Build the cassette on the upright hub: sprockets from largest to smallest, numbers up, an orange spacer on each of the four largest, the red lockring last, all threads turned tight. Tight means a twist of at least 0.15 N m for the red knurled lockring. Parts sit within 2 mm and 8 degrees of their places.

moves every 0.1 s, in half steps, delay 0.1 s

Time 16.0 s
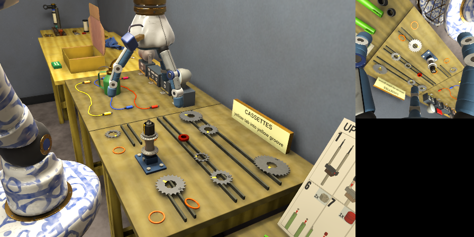C527 R488557393500600500432500574142t500418647i571541647m429541647e416515360

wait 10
R500494500
R500480500e500482500
R500466500e500464500
R500460500e499456497
R500470500e501466498
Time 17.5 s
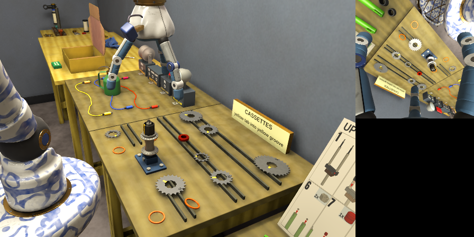C527 R488552393500600500432500574142t500418647i571541647m429541647e416512360

R500484500e500482500
R500496500
hold
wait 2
B502501495
B509504482
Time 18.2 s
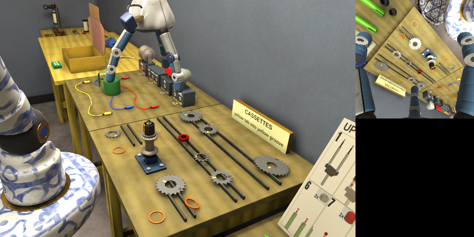C527 R488549393500600500432500574142t500418647i571541647m429541647e416507360

B519508464
B528512448
B532513439
B532513439
B528512445
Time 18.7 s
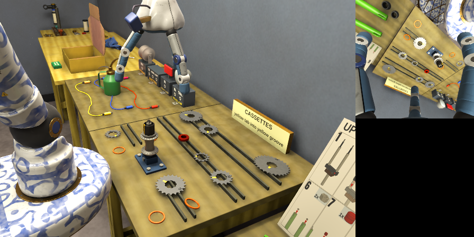C527 R493549392500600500443500582142t500418647i571541647m429541647e417507369

B521509459
B510505479
hold
hold
hold
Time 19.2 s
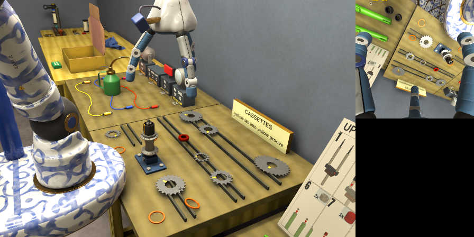C527 R498550389500600500454500589142t500418647i571541647m429541647e420507376

hold
hold
hold
R497508510500504500500t500504500i497498500m503498500
R494518523500508500500t500509500i492495500m508495500
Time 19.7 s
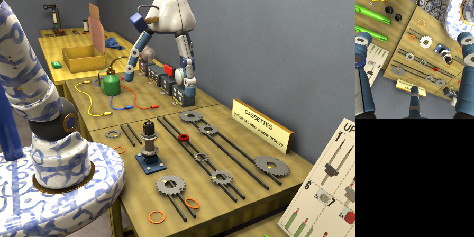C527 R497549389500600500454500589142t500418647i571541647m429541647e420507376

R488534543500514500500t500512500i490494500m510494500
R484550561500520500500t500510500i491495500m509495500
R480562576500526500500t500507500i491495500m509495500
R478566584500528500500t500505500i492496500m508496500
R477568586502530500500t500505500i497498500m503498500
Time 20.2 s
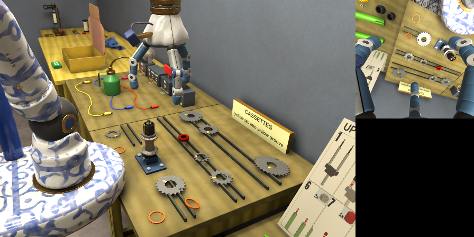C527 R494560402500600499467501594118t500433647i558533647m442533647e417506378

R477570588502530500500t500504500i501500500m499500500
R477570588502530500500t500504501i489493500m511493500
R477570586502528500500t500498500i499500500m501500500
R477570586502528500500t500501500i500500499m500500499
R477568586502528500500t500501499i503502499m497502499
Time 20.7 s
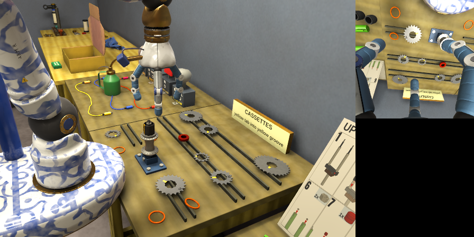C527 R488578424500600499493501600101t500438648i549528647m451528647e418504386

R477570588502530500500
R479568586502530500500
R480564582502528498500
R481556572502524498500
R485542553502518500500
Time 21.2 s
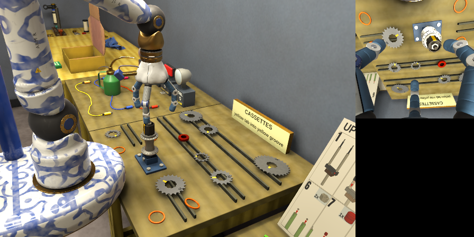C527 R482596446500600499519501598105t500439647i552530646m448530646e425501400

R493526533502510500500
R498512518
R499504506502502500500
hold
hold
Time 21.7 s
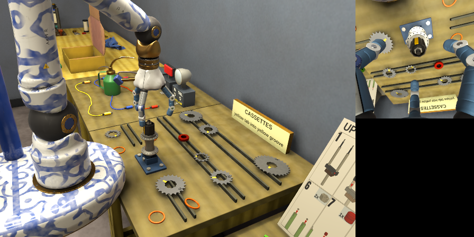C527 R480603455500600499528501596105t500439647i552530646m448530646e428500407

R510498499t500507500i495497500m505497500
R524496498t500513500i490494500m510494500
R550498499500500502500t500512500i489494500m511494500
R574500499i489494499m511494499
R595504497498500504500t500503500i489494494m511494494
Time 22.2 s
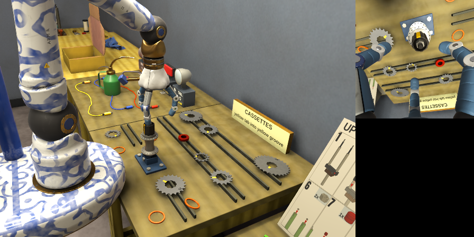C527 R485602454499600500528500596085t500450647i544525646m456525646e430500410

R605506496498500504500t500503500i491495493m509495493
R609516497498500504500t500508494
R605526496t500507496i499500500m501500500
R603534496498500502500t500510500i490494496m510494496e578540570
R599540498498500502500t500501499i500500499m500500499e580548564
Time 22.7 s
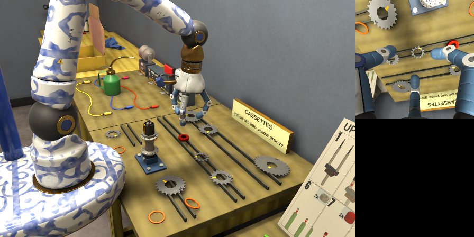C527 R511606454495600498528504596061t500459643i532519640m468519640e447505429

R599546498498500502500t500504497i498499499m502499499
R597550497t500510495i492495497m508495497
R599550498500500502500t500500497i503502500m497502500
R597550497500500502500
R597550497500502502500
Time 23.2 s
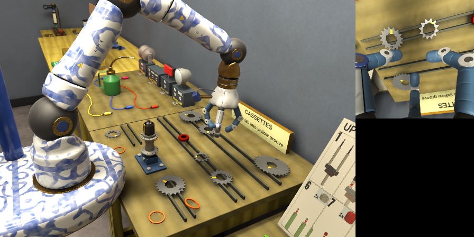C527 R537617453491600496528507596044t500468640i525515637m475515637e470520442

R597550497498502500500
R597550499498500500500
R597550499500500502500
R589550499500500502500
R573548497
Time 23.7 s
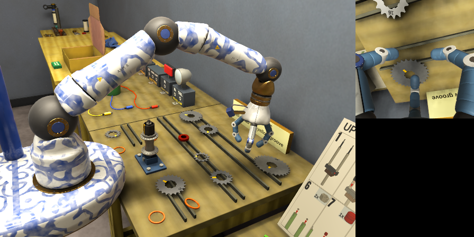C527 R561630453488599494528509596058t500463639i532519638m468519638e492545443

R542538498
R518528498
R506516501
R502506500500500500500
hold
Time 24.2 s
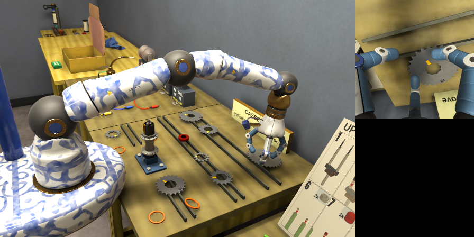C527 R572640452488599494528509596058t500463639i532519638m468519638e501562439

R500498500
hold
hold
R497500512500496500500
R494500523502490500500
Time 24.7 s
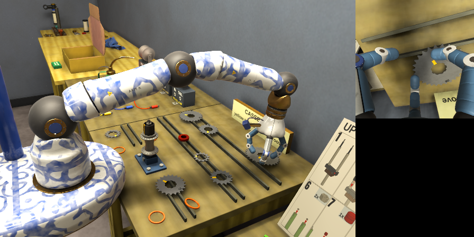C527 R572640452488599494528510596058t500463639i532519638m468519638e502562439

R488502539502480500500
R487504549504474498500
R487502547502478498500
R491500533502484500500
R494500516
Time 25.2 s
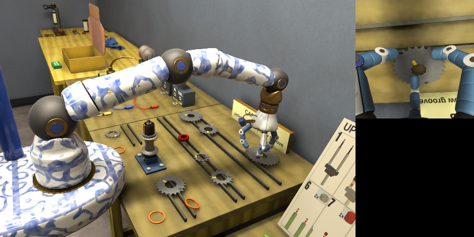C527 R569640463489599493511508599058t500463639i532519638m468519638e500562443

hold
hold
R500510498500496498500
R498520496502494498500
R497528494502492500500
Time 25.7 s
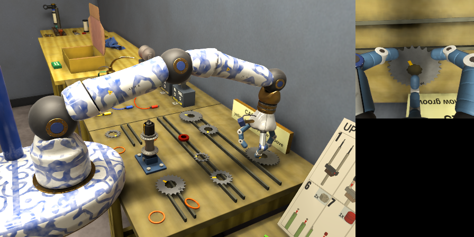C527 R569642463490599494507507600058t500463639i532519638m468519638e499562444

R499530494500492500500
R498528496
R498520500
R498510500
hold
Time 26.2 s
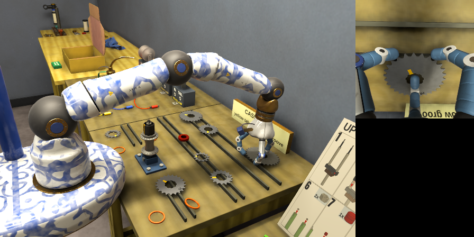C527 R568648463490599494503507600058t500463639i532519638m468519638e499563445

hold
Rt500502498i497498497m502498497
Rt500506493i495497494m504497494
Rt500505494m504497495
Rm503498497
Ri500501501
Rt500503499
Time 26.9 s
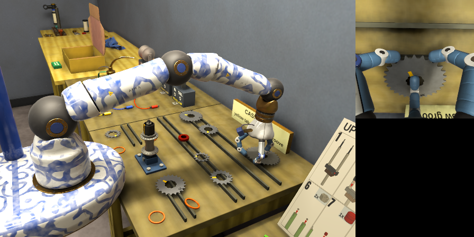C527 R568649462490599494503507600050t500466634i529516633m472516633e499563445

Rt500503501i496498499m503499499
Rt500506501i490495495m508496497
Ri490495495
Rt500507498i489495495m509495496
Rt500506497i493498498m507496497
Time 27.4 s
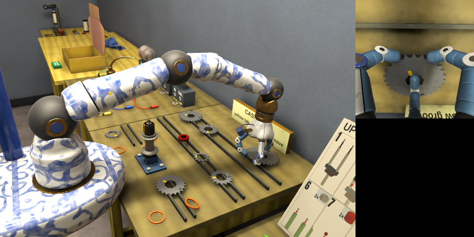C527 R568648462490599493503507600046t500466636i527513632m474515633e499563445

Rt500504497i496500498m505498497
Ri496500499m505498498
R504488502
R504476502
R506468503
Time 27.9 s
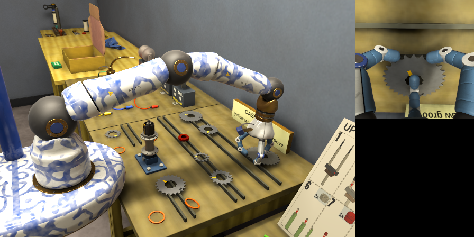C527 R568647463490599494503507600045t500467635i526514633m474515633e499563445

R502472500m506497497
R502480500t500502500
hold
hold
hold
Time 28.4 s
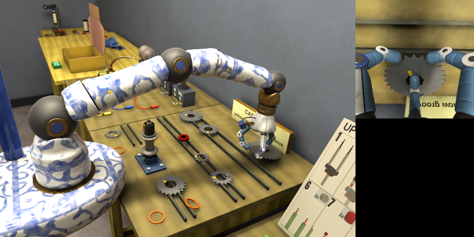C527 R569642463490599494503507600045t500468634i526514633m474515633e499561444

R494490499502500498500e491482509
R486482497502500496500
R461482488503500492500
R434490477505500488500i496500498m506496496
R414500474505500486500
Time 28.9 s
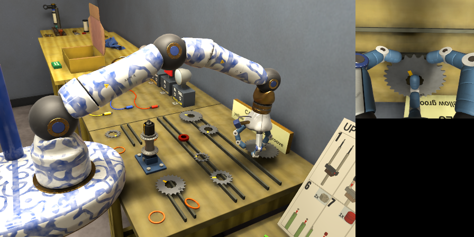C527 R563640461494600496503505600045t500468634i526514633m474515633e495552446

R414512474505500488500
R443528482503500494500
R477538492500502498500
R496534498
R500522500
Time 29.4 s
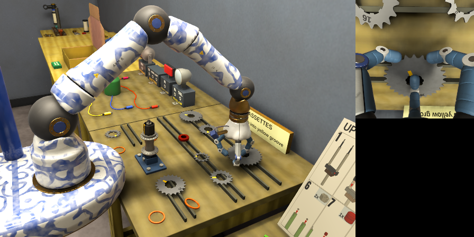C527 R550646457501600499504501600045t500468634i526514632m474515633e484535446

R500510500
hold
hold
hold
Rt500501500i498500500m504498498
Rt500499500i499500500m501500500
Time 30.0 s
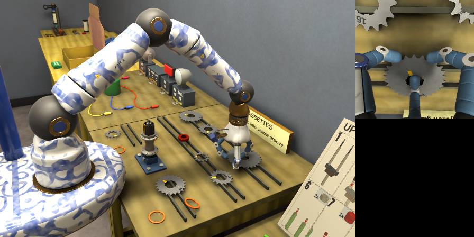C527 R550648457501600498504502600045t500468634i526514633m474515632e485537446

Ri501501500m499500500
Rt500498502i502501499m498501500
Rt500497504i503502501m497501502
Ri503502502m497502503
Rt500496505i505503507m495503506
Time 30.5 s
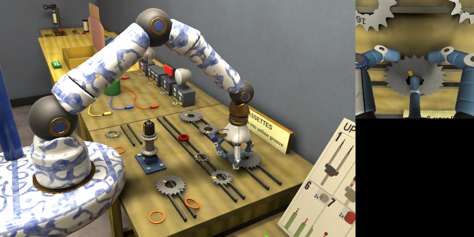C527 R550648457501600499504501600050t500465637i528515633m472516634e485537446

Rt500499501i504503506
hold
Rt500500499
hold
hold
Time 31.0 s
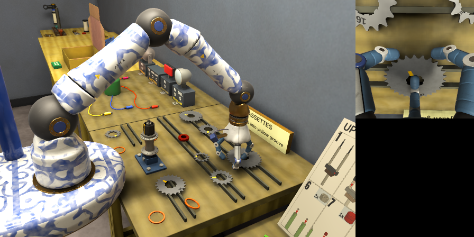C527 R550648457501600499504501600059t500464639i533519639m467519639e485537446

R500494500t500499501
R500484500
R502478500500498500500t500496505i504503506m496502506
R504482502500494500500t500490507i509506507m491505508
R506488503500492500500t500486505i513508505m487507506
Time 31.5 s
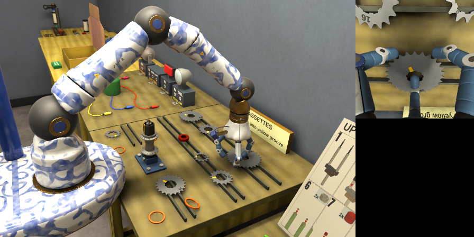C527 R550645457501600499503501600065t500460642i536521643m465521642e484536446

R508490505500490500500t500482503i514508503m486508503
R510490505500490500500t500481501i515509501m485509501
R510492505500490500500t500481500i516509500m484509500
R510494505500490500500t500488500
R510492505502490500500
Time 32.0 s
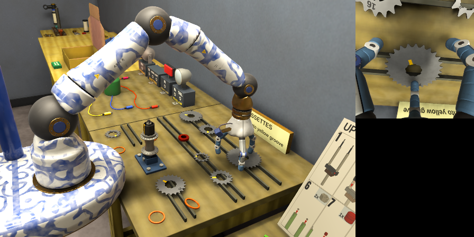C527 R552643458501600499494501600118t500432647i558534647m442533647e485536445

R510492505502490500500
R510492505500490500500
R510494505500490502500
R510494505500490502500
R510492503502490500500
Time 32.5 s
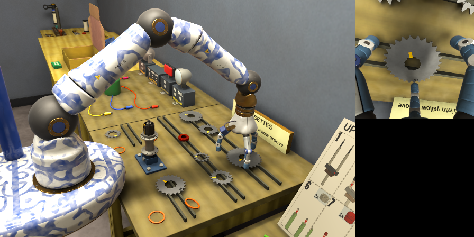C527 R555641460500600499485501599125t500429647i561536647m439535647e486537444

R510492505502490500500
R510492505500490500500
R510494505500490500500
R510492505500490500500
R510492505502490500500
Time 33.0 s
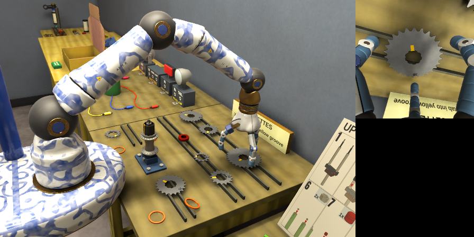C527 R557639461500600500476500597125t500429647i561536647m439535647e487538443

R510492505502492500500
R508494503500492500500
R506496503500494500500
hold
hold
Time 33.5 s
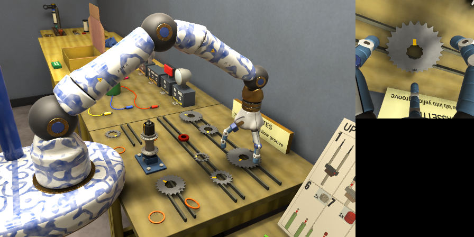C527 R559638462500600500469500595125t500429647i561536647m439535647e489539443

hold
R500510500
R500522500
R500534502498498500500e505518513
R500536502e505518513
R500530502e505516509
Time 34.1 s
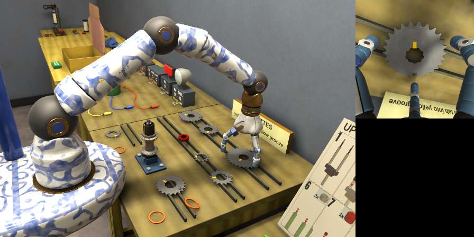C527 R559643462500600500468500595126t500429647i561536647m439535647e490541444

R500522498
R500518498
R500516500
hold
R500504500
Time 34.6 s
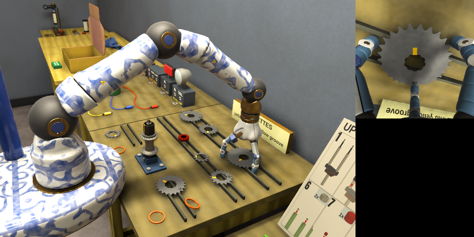C527 R559648462500600500468500595125t500429647i561536647m439535647e491544445

R500504500500500500500
hold
hold
R500496500
R500490500498500502500t500503500i497498500m502499500
Rt500505500i495497501m504498501
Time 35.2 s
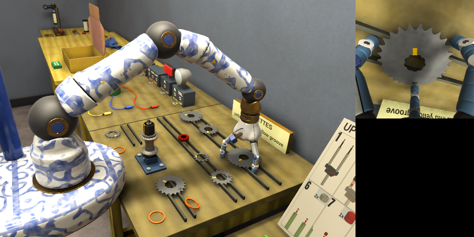C527 R559648462500600500468500595126t500429647i562536646m439535647e491544445

Rt500508501i491495502m508495502
hold
Rm506496501
Ri494496501
Rm506497501
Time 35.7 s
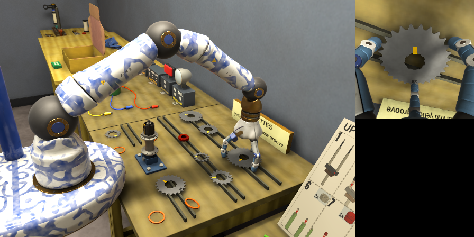C527 R559647462500600499468500595118t500433647i558534647m442533648e491544445

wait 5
R500492500
R500482500
R500472500
R498470500
R500476500
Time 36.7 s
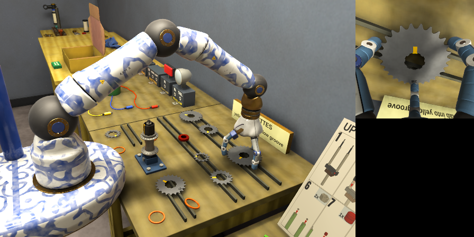C527 R559644462500600499468500595118t500433647i558534647m442533648e490543444

R500486500
hold
hold
hold
R496488500
R490474499500502500500
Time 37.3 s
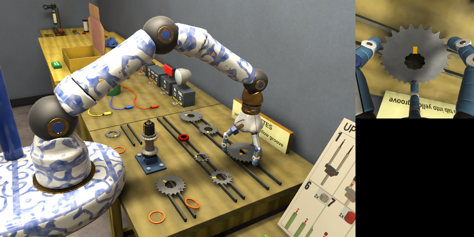C527 R559641462500600499468500595118t500433647i558534647m442533648e489541444

R466460497500504500500
R442450496500508500500
R422442494500510500500
R412438495500510500500
R406438495500512502500
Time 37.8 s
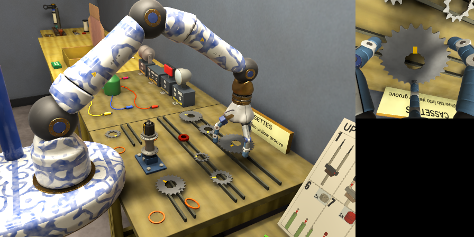C527 R549630461500600500473500596118t500433647i558534647m442533648e480529443

R404438495500512502500e415432482
R404438493500512502500e414438477
R406438493500510502500
R406438493500510502500i495495501m506498501
R404442495498510502500
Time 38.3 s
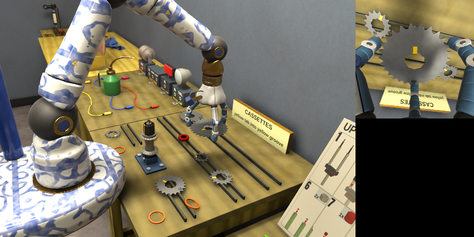C527 R524615460501600500483500599118t500433647i558534647m442533648e458511436

R402448494498512502500
R398454494500512502500
R394464492500512502500
R394476492500514502500
R400494494500514502500
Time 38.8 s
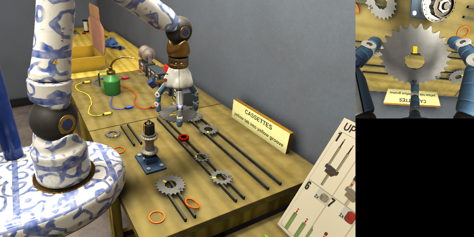C527 R499602458501600500493500600118t500433647i559533647m443534648e437501419

R410512495500512502500i494497501m504497501
R438530496498508502500
R462538498
R484538500
R494530499
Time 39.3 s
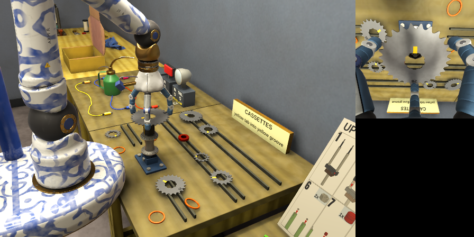C527 R479606457501600500502500600118t500433647i558533647m442533648e429500409

R498516498
hold
R500500500
hold
hold
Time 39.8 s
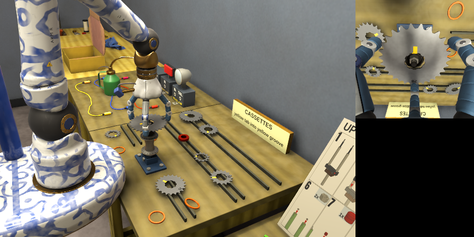C527 R478611456500600500502500600118t500433647i558533647m442533648e430500411

R502498498502500502500
hold
R502502498
R500508500
R500510500
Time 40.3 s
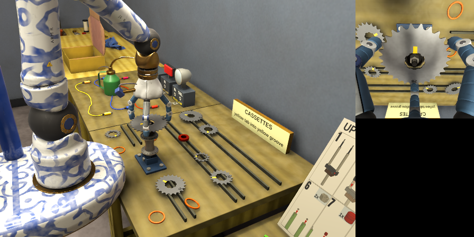C527 R479611456499600501502499600118t500433647i558533647m442533648e431500411

R500510500
hold
hold
hold
R500506500
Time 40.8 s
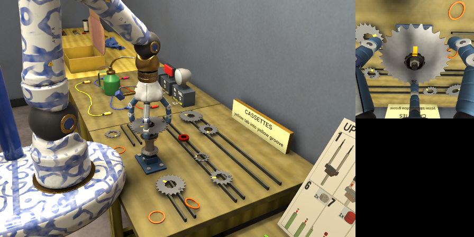C527 R479613456499600500502500600118t500433647i558533647m442533648e431500413

R500514500
R500522500
R500524500
R500524500
R500518500
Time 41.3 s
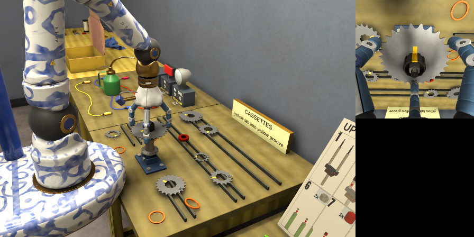C527 R479618456499600500502500600118t500433647i558533647m442533648e433501416

R500510500
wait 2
R500500500i496497500m504498500
Rt500501500i499499500m501499500
Rt500499500i501500500m499500500
Rt500498500i501501500m499501500
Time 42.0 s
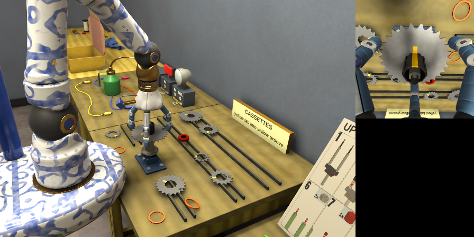C527 R479620456499600500502500600119t500433647i559534647m442533647e434501418

Rt500498500i501501500m498501500
Rt500498500i502501500m498501500
Rt500498500
Rt500497500i502501500m499501500
Rm498501500
Ri501501500
R500498500t500505500i498499500m501500499
R500488500t500511500i493496500m506497499
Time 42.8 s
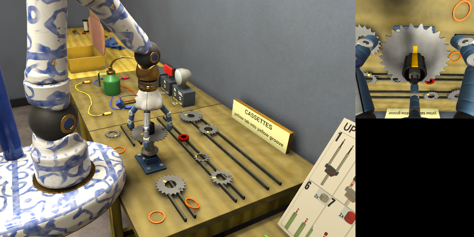C527 R479620456499600500502500600128t500427647i562536647m438535647e434501418

R500472500t500512499i490495499m509496499
R500450500t500505500i490495500m509495500
R502434498t500493500i490494500m510494500
R507434491498504502500i489494500m510494500
R514446481498510504500i490494500m510494500
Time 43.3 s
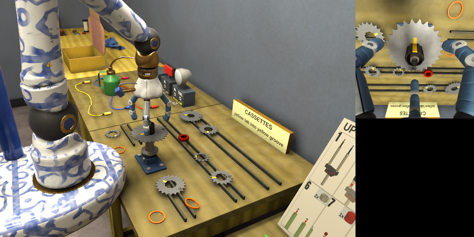C527 R479608456500600501502499600104t500433647i549528647m450529647e430500411

R521464472495518506500i490494498m510494499
R527476467493524507500i490494494m510494496
R530490463491528511500i490494491m510494492
R532500461491530511500i495497494
R532512459491532509500i496498494m504498494
